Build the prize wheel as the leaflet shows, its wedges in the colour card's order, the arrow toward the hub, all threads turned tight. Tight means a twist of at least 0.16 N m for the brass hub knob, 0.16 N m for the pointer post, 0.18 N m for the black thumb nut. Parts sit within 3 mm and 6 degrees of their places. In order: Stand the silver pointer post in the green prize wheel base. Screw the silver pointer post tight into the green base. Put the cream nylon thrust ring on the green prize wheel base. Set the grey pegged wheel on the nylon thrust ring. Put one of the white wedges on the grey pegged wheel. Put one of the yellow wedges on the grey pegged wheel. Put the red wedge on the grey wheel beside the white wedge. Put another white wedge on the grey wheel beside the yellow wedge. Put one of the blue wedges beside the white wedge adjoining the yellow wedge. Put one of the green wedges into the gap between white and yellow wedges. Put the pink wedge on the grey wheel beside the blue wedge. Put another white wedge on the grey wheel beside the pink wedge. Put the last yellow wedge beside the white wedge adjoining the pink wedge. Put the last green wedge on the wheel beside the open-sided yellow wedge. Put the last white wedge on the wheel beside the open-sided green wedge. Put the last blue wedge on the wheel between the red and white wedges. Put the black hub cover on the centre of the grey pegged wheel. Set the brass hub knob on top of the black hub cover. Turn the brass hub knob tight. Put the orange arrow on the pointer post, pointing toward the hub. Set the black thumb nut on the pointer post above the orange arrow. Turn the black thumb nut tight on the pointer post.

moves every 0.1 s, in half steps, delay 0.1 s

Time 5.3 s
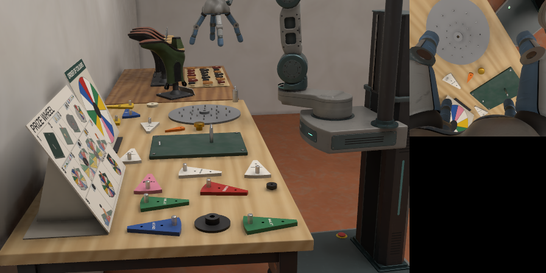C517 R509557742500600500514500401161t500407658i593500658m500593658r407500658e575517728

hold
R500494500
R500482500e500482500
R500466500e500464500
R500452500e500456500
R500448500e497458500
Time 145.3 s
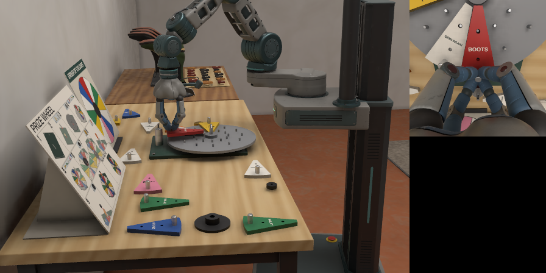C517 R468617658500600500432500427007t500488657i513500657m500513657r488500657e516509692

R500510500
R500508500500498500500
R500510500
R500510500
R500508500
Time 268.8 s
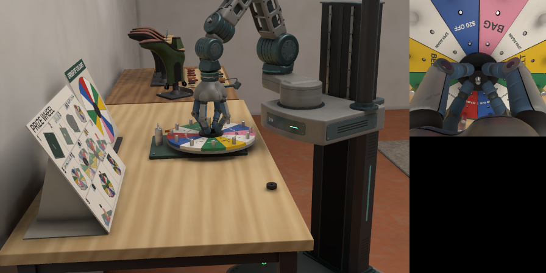C517 R501620660500600500455500411027t500478657i523500657m500524657r477500657e541501688

hold
R500500500
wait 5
Rt500504499i494500498m501493497r505500498
Rt500499500i501500500m500499500r501500500
Rt500498500i502500500m500502500r498500500
Rt500496500i504500500m500504500r496500500
Rt500489500i510500500m500510500r489500500
Rt500487500i512500500m500512500r487500500
Rt500488500i508500500m500508500r491500500
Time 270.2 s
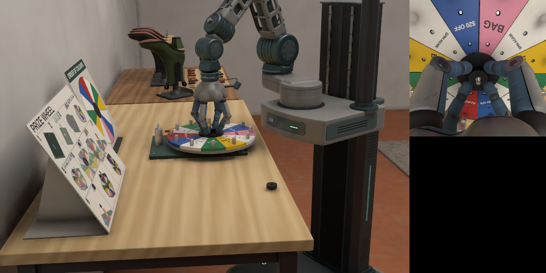C517 R501620660500600500455500411041t500471658i530500658m500530658r470500657e541501688

Rt500492500r496500500
Rt500498500
Rt500501500
R499490499t500503500
R499472499
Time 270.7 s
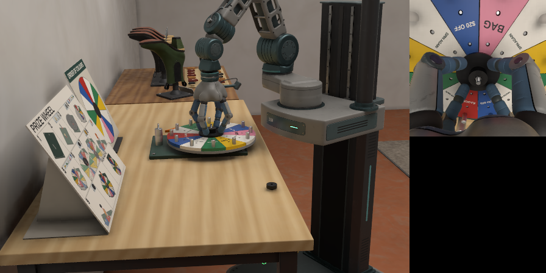C517 R501620660500600500455500411055t500462658i536500657m500536658r464500657e541501688

R498456507500494500500
R497448517500482500500
R490454539500464500500
R484468567500446500500
R479482594501430499500
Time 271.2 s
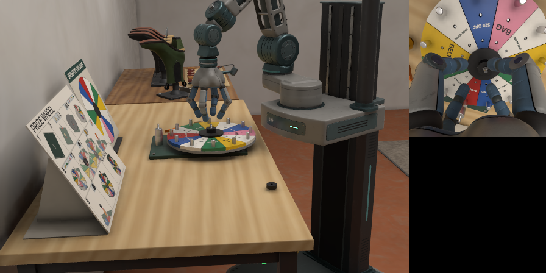C517 R500608665500600500472499404053t500464658i536500657m500536658r464500657e547498694

R475490614501418499500
R472498622501412501500
R471506624501410501500
R474518612503414500500
R477532596503422500500
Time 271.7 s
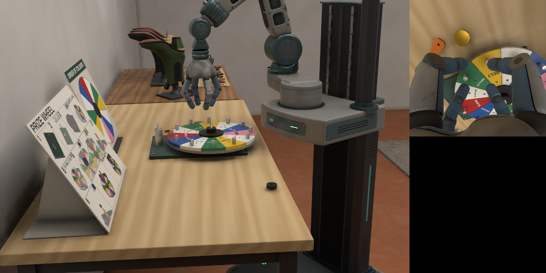C517 R493608696500600499546499411053t500464658i536500657m500536658r464500657e550498702

R484540570501438501500
R492544541501454501500
R495534515501470501500e481516507
R498516504
hold
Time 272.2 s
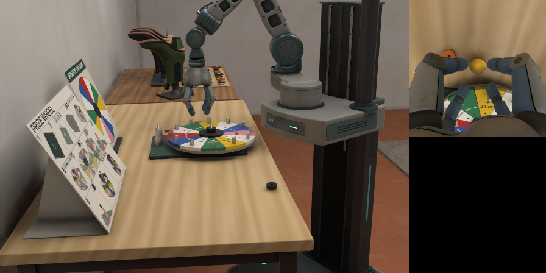C517 R490617709500600500580500440053t500464658i536500657m500536658r464500657e543502707

hold
hold
hold
R500516497
R500532497500498500500
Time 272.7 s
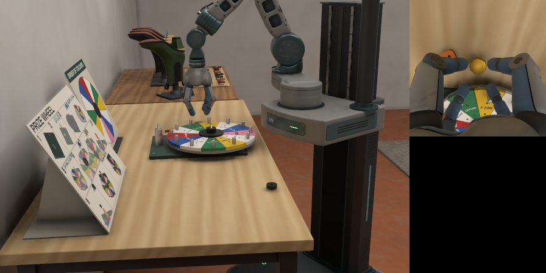C517 R490617709500600500580500440053t500464658i536500657m500536658r464500657e543502707

R500544500
R500546500
R500540500
R500530500
R500518500
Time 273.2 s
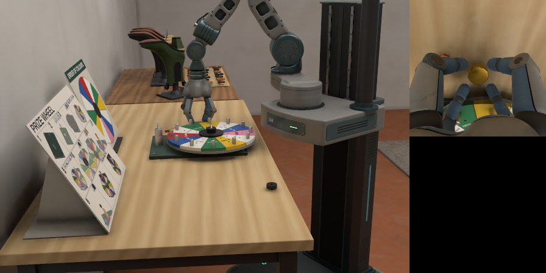C517 R490628709500600500580500441053t500464658i536500657m500536658r464500657e536506707

R500510500
hold
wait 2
Rt500505500i495500500m500495500r505500500
hold
Rt500505500i495500500m500495500r505500500
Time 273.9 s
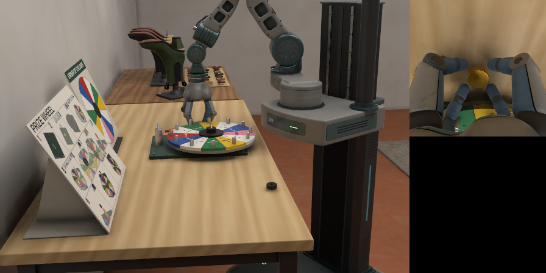C517 R490630709500600500580500441052t500465658i535500657m500535658r465500657e534507707

Rt500505500i495500500m500495500r505500500
Rt500505500i495500500m500495500r505500500
Rt500505500i495500500m500495500r505500500
Rt500506500i498500500m500494500r505500500
Rt500502499i498500499m500498499r501500499
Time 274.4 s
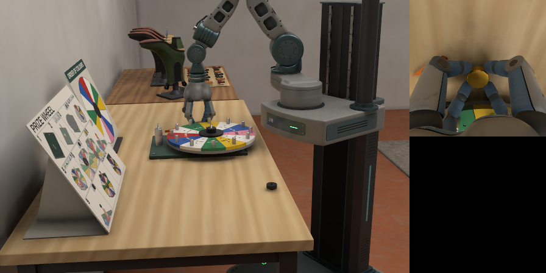C517 R490630709500600500580500441036t500473658i528500658m500528658r473500658e534507707

Rt500505498i492500497m500492497r506500498
Rt500508496i487500495m500487494r511500495
R501492499t500507497i489500496m500489495r510500496
R501474499500498500500
R502452493500488500500
R503432483500474500500
R507426463500462500500t500507497i489500495m500488495r510500496
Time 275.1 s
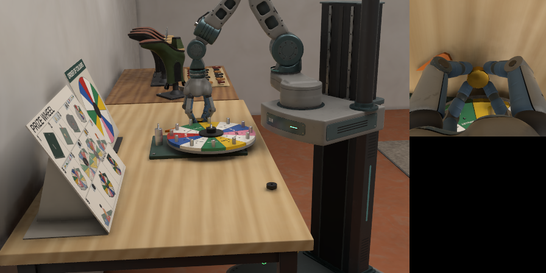C517 R490625708500600500582500443035t500474657i527500658m500527657r474500657e538505707

R513432441500456500500t500508496i487500494m500487494r512500495
R518448417501450499500t500509496i486500494m500486494r513500494
R524462397500446497500
R525474386499446499500
R526486385499446499500
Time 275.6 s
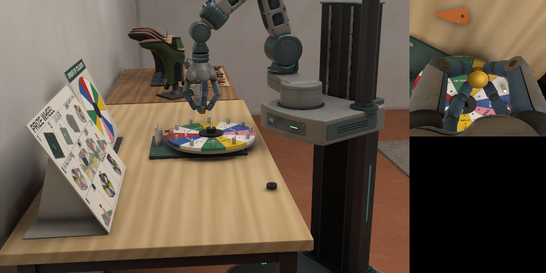C517 R494609691500600501598500482034t500474657i527500657m500527657r474500657e549498701

R524494395499450499500
R521498409499456499500
R518498428500466500500
R511498448500474500500
R507500466499482499500
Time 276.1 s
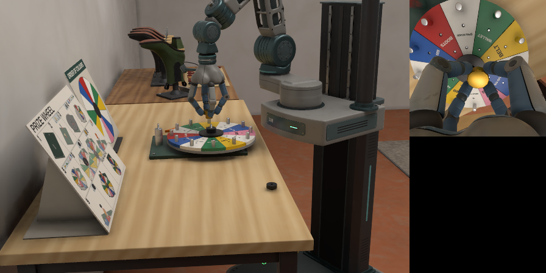C517 R500607665500600501597500524034t500474657i527500657m500527657r474500657e548497695

R505500479499490499500e500506492
R503498489
R503498497499498501500
R499500499
hold
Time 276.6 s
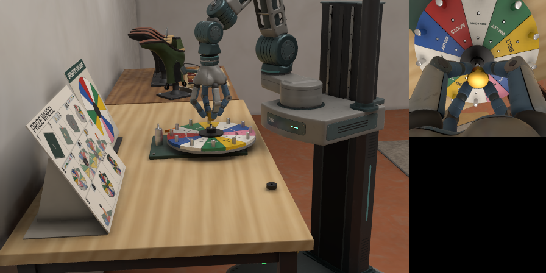C517 R501607660500600500594500533034t500474657i527500657m500527657r474500657e548498693

hold
R500502500
R499506501
R500510500
R500512500
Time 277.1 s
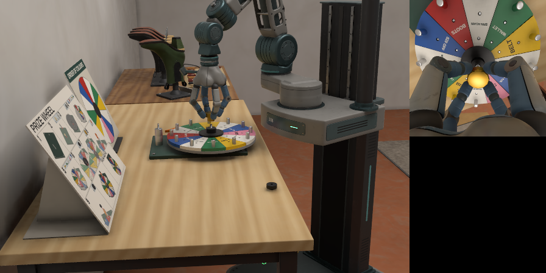C517 R501608660500600500594500533034t500474657i527500657m500527657r474500657e547498693

R500512500
R500510500
R500508500
R500508500
R500510500
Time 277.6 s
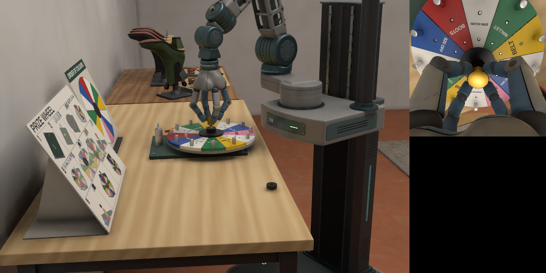C517 R501611659500600500594500533034t500474657i527500657m500527657r474500657e546499692

R500510500
R500508500
hold
R500500500
hold
R500500500
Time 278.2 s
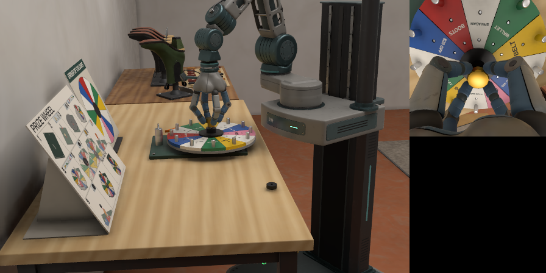C517 R501612659500600500594500533034t500474657i527500657m500527657r474500657e545499691

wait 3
R500500500500524500500
R500500500500552500500
R500500500500580500500
R500500500500602500500
R500500500500614500500
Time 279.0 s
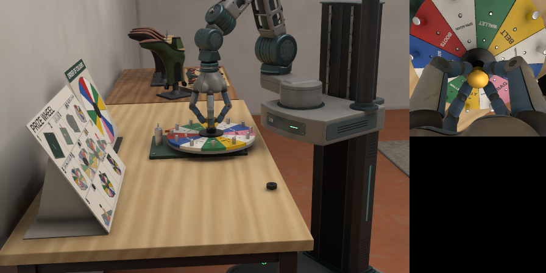C517 R501612659500600500600500490034t500474657i527500657m500527657r474500657e545499691

R500500500500618500500
R500500500500618500500e504506499
R500500500500616500500
R500500500500616500500
R499500499500616500500
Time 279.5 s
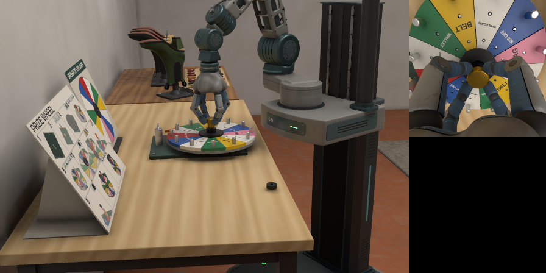C517 R501612660500600500539500408034t500474657i527500657m500527657r474500657e545500691

R499500499499616501500e507506499
R499500499499616501500
R499500499500618500500
R499500499499618499500
R499500499500616500500
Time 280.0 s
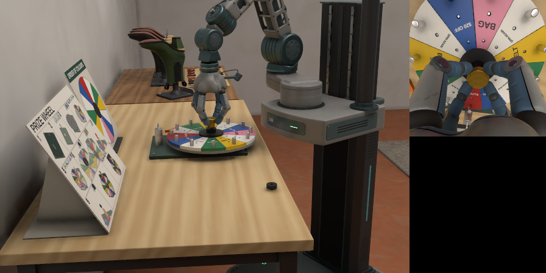C517 R501612660500600500438501422034t500474657i527500657m500527657r474500657e546500691

R499500499500616500500e507508499
R499500499500616500500
R499500499499616501500
R497500500500616500500
R497500500500618500500
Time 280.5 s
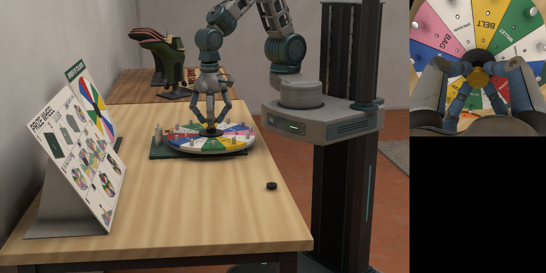C517 R501612659500600500401500517034t500474657i527500657m500527657r474500657e547502691

R497500500500618500500e510508496
R497500500500618500500
R499500501501616501500
R499500501500616500500
R499500501499618501500
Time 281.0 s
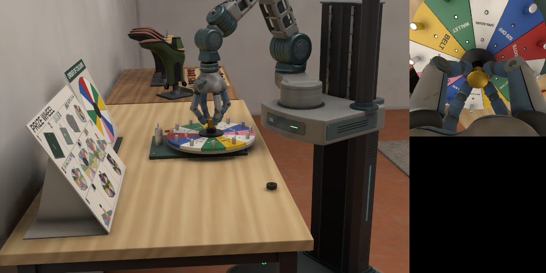C517 R501612659501600500467500595034t500474657i526500657m500527657r474500657e549503690

R499500501500616500500
R499500501500602500500
R499500501500584500500
R500500500500550500500
hold
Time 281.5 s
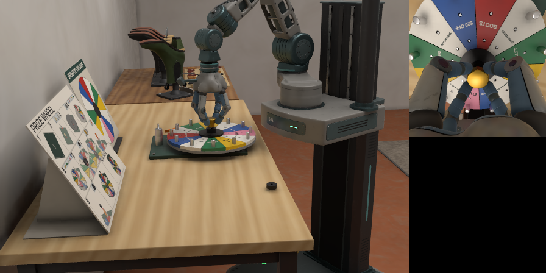C517 R501612659500600500554500584034t500474657i526500657m500527657r474500657e550503690

R500500500500502500500
hold
Rt500506498i490500496m500489496r510500497
R499500501500498500500t500502499i496500499m500496499r503500499
R499500501500492500500t500499500i501500500m500501500r499500500
R500500500500472500500t500497500i503500500m500503500r497500500
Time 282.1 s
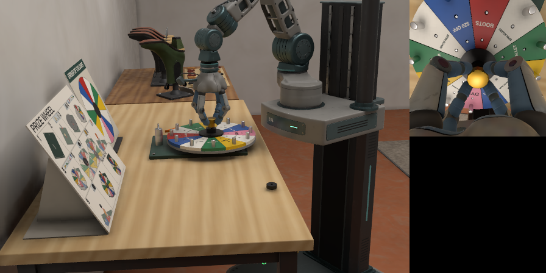C517 R501612659500600500556500583035t500473657i527500657m500527658r473500657e550503690

R500500500500450500500t500497500i504500500m500504500r497500500
R500500500500420500500
R500500500500398500500t500498500m500501500
R500500500500386500500r499500500
R500500500500384500500m500501500r499500500e496498501
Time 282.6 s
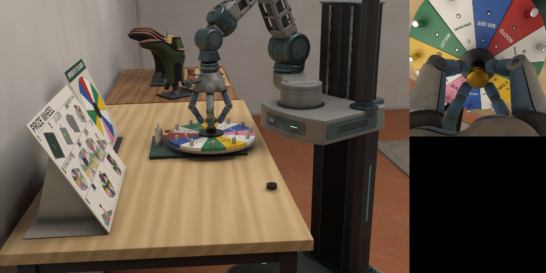C517 R501612659500600500493500600043t500470657i531500657m500531658r470500657e548502690

R500500500500384500500t500499500
R500500500500384500500r499500500
R500500500500384500500
R500500500500384500500i501500500
R500500500500384500500e499500499
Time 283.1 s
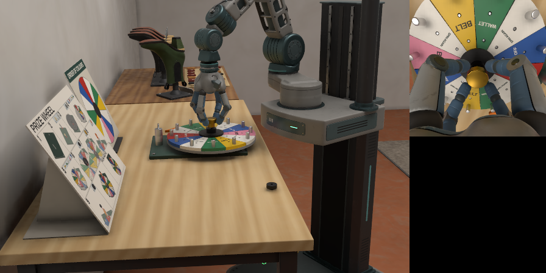C517 R501612659500600500409500542045t500469657i531500657m500532658r468500657e547501691

R500500500500384500500
R501500501500384500500
R500502500500384500500
R499500499500384500500
R500500500500384500500
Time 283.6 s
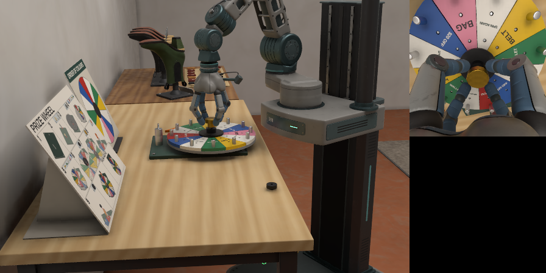C517 R501613660500600500420500441045t500469657i532500658m500532658r468500657e546500691

R499500499500384500500e500500500
R500500500501384501500
R503500500501384501500
R500500500500386500500
R499500499500386500500
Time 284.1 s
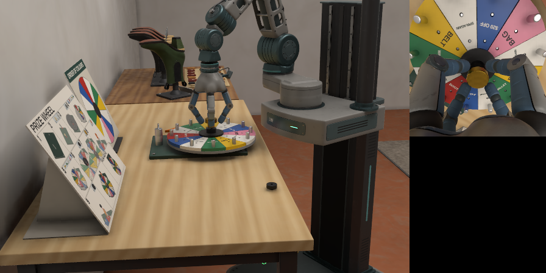C517 R501613659500600500513500401045t500469657i532500658m500532658r468500657e545500691

R500500500500384500500
R500500500500384500500
R500500500500384500500e503502500
R500498500500384500500
R501498501500386500500
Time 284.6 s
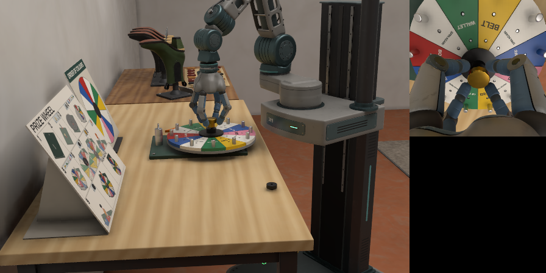C517 R501613659501600500593499463045t500469657i532500658m500532658r468500657e544499691

R499500499500398500500
R500502500500418500500
R501500501499452501500
R500500500500482500500
hold
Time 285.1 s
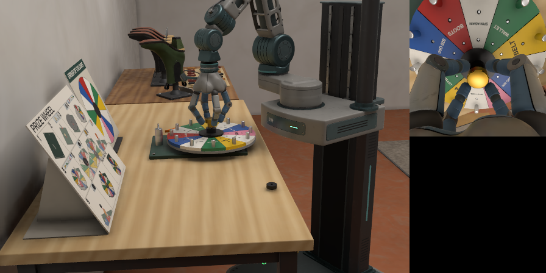C517 R501612659500600500594500533045t500469657i532500658m500532658r468500657e544498691

hold
R500500500500504500500t500505500i495500500m500494500r505500500
R500500500500508500500
R500500500500512500500i495500500r505500500
R500500500500520500500t500505500i495500500m500499500r505500500
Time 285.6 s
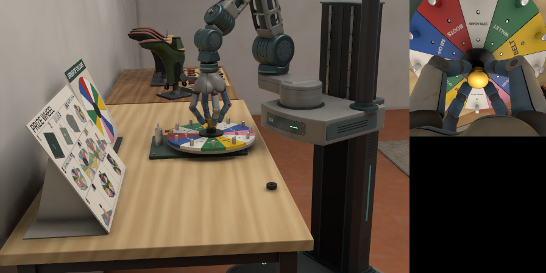C517 R501613659501600500595499530037t500472657i528500658m500528658r472500657e543499691

R500500500500538500500t500502499i497500499m500496498r503500499
R500500500500558500500t500505498i492500497m500490496r508500497
R500500500500584500500t500508496i487500494m500485494r513500494
R500500500500604500500t500509496i486500494m500484494r514500494e507506502
R500500500501612501500m500485494
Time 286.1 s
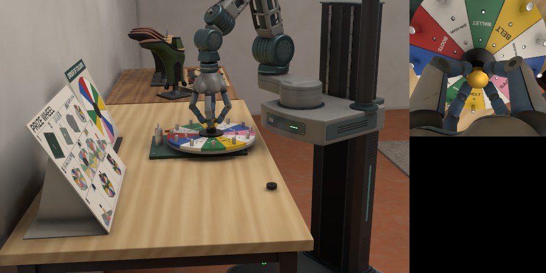C517 R501613659501600500597499477034t500474657i527500657m500527657r474500657e543499691

R500498500501614501500t500508497
R500500500500614500500
R500498500500614500500
R500498500500614500500
R499500499500614500500e504506499
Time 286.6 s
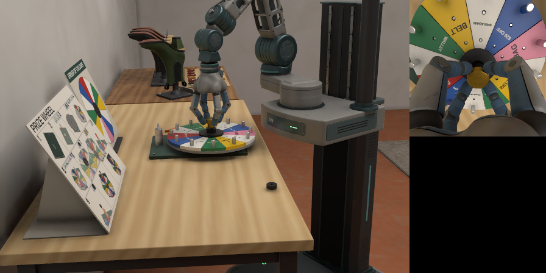C517 R501613660500600500529500404034t500474657i527500657m500527657r474500657e544499691

R499500499500614500500
R499498499500614500500
R499500499500612500500
R499500499500612500500
R499498499500614500500e507506499
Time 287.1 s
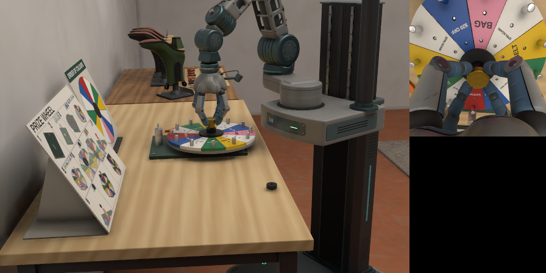C517 R501613660500600500432500426034t500474657i527500657m500527657r474500657e545500691

R499498499500614500500
R499498499500614500500
R497500500500614500500
R497498500500614500500
R497498500500614500500e510506499
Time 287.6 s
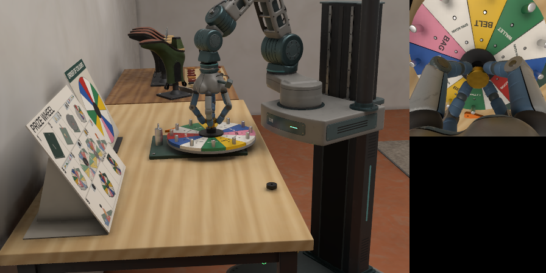C517 R501613659501600500402500522034t500474657i527500657m500527657r474500657e546501691

R497500500500614500500
R500498500500614503500
R499500501500614500500
R499500501500614500500
R499498501500614500500
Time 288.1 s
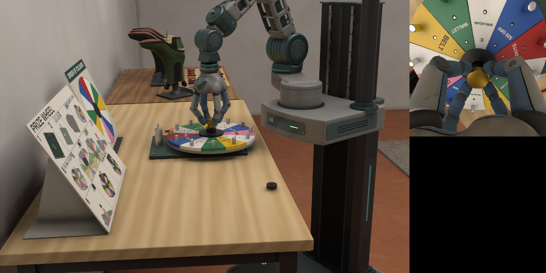C517 R501613659501600500470500595034t500474657i526500657m500527657r474500657e547502690

R499498501500612500500e510508499
R499500501500600500500
R500498500501582501500
R500498500500550500500
hold
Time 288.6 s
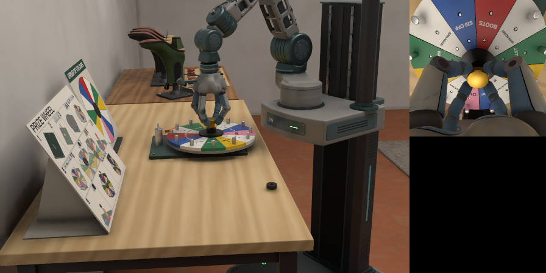C517 R501613659501600500554499584034t500474657i526500657m500527657r474500657e549503690

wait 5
R499496501
hold
hold
R500496500500498500500t500504498i493500497m500493497r507500497
R500496500500492500500t500499500i501500500m500499500r501500500
R499496501500472500500t500498500i502500500m500502500r498500500
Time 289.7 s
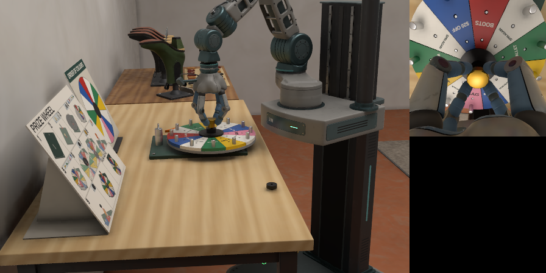C517 R501613659501600500556500583034t500474657i527500657m500527658r473500657e549503690

R499498501500450500500t500496500i504500500m500504500r496500500
R500500500500420500500
R500500500500398500500
R500500500500386500500e500498500
R500500500500384500500t500499500i501500500r499500500
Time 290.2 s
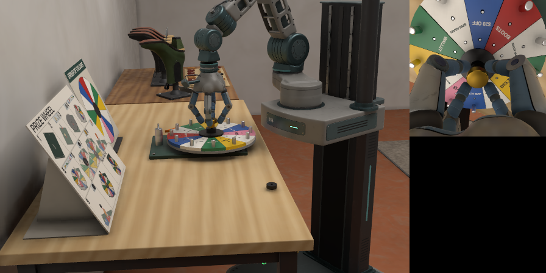C517 R501612659501600500504500600043t500469657i531500657m500531658r469500658e548502690

R503500500500384500500
R500500500500384500500
R500500500500384500500
R500500500500384500500e499500501
R500500500499384499500
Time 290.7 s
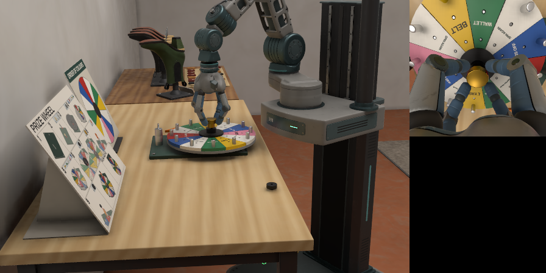C517 R501612660500600500414500551044t500468657i532500658m500531658r468500658e547501691

R500500500499384499500
R499500499500384500500
R500500500500384500500
R501500501500384500500
R500500500500384500500
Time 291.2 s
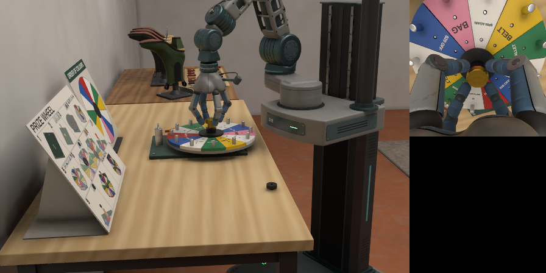C517 R501612660501600500414500449044t500468657i532500658m500531658r468500658e545500691

R499500499500384500500e500500497
R499500499500386500500
R503500500500386500500
R500500500499384501500
R500500500499384501500
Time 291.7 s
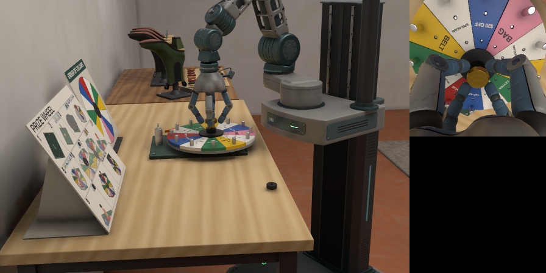C517 R501612660501600500502500400044t500468657i532500658m500531658r468500658e545500691

R500500500500384500500
R500500500501384501500
R500500500501384501500e503502500
R500498500500384500500
R500498500500386500500
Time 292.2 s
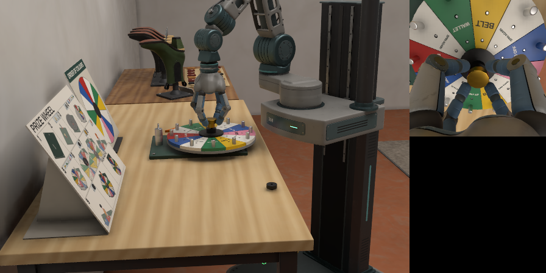C517 R501613659500600500589500454044t500468657i532500658m500531658r468500658e544499691

R500500500500398500500
R500500500500418500500
R500500500500452500500
R500500500500482500500
R500500500
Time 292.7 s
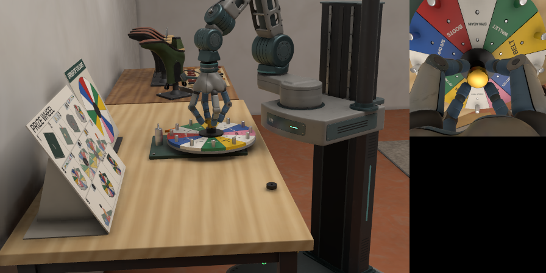C517 R501612659500600500595499532044t500468657i532500658m500531658r468500658e543498691

hold
hold
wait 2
R499502499
hold
hold
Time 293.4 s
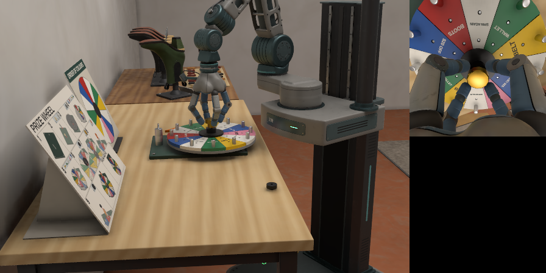C517 R501613659500600500594499533044t500468657i532500658m500531658r468500658e543498691

hold
R501500501500502500500t500504500i495500500m500494500r505500500
R500500500500506500500
R500500500500512500500t500504500i495500500r505500500
R500500500500520500500t500504500i495500500m500500499r501500500
R500500500500538500500t500504500i500500499m500500499
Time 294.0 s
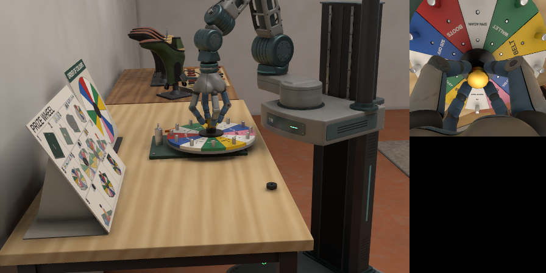C517 R501613659501600500596499529037t500472657i528500658m500528658r472500658e543499691

R499500499500558500500t500502499i496500498m500493498r506500498
R500500500500584500500t500504498i490500496m500487496r512500496
R500500500500604500500t500507496i484500494m500482493r516500493e506506500
R500500500500612500500
R500500500500614500500t500507497
